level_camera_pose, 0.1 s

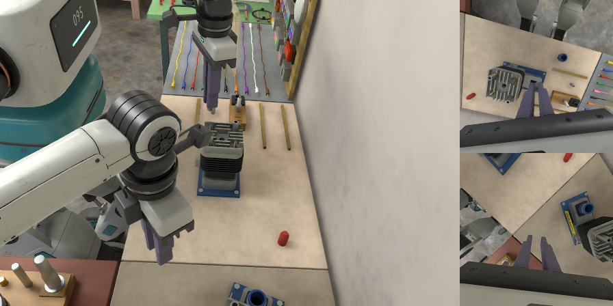R -72 506 282, 0 100 0, 61 0 -79, 22. L -6 474 644, 0 100 0, -39 0 92, 10. Base. Camera 644, 6 70 71, 100 -8 0
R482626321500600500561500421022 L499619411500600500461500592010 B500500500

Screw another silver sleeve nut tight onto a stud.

L499615406500600500436500577000
